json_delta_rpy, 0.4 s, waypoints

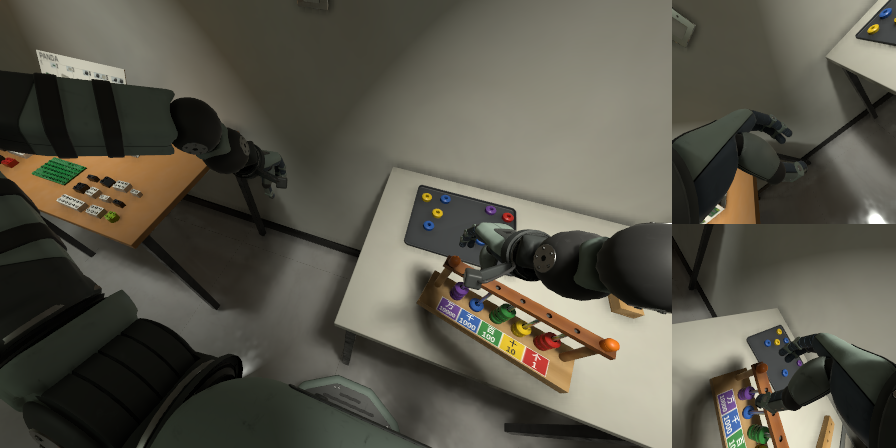R 417 -118 265, 0 1 -100, 96 28 0, 60, tips 12 3 105, 20 76 106, 6 75 105, -8 34 55. L 475 306 239, 1 0 -100, -99 -13 -1, 38, tips 13 -14 104, 20 -64 106, 5 -65 105, -8 -34 55. Base. Head 21 54. Camera 122 27 693, 54 20 -81, 35 -94 0

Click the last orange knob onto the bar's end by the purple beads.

{"done": true}
